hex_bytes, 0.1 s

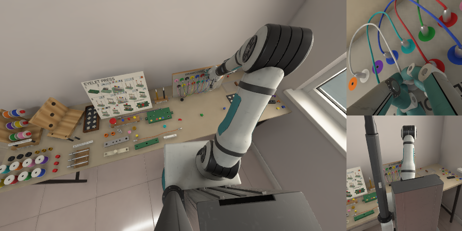R 274 636 692, -15 81 56, -22 -58 78, 36, tips 0 28 100, 6 -2 144, 14 20 145, -18 19 148, -9 -2 145. Base. Camera 837, 0 87 48, 100 0 0

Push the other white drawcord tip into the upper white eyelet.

7FE7F27FB800800800B8D8008008008008008007F37207E881E75C7D3800800800805801801
